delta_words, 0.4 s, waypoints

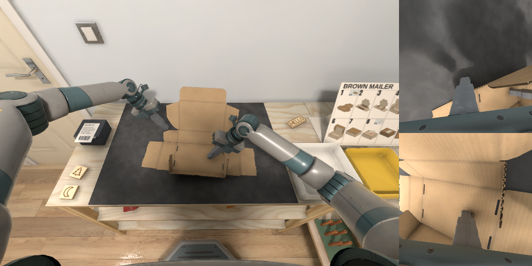R 50 700 414, -47 88 4, 88 48 -8, 0. L -171 663 560, 50 86 -5, 86 -50 -7, 0. Base. Head -1 52. Camera 715, 0 79 62, 100 0 0

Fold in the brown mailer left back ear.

R down 11 tipright 1 L right 24 down 25 near 76 tipaway 7 B500500500
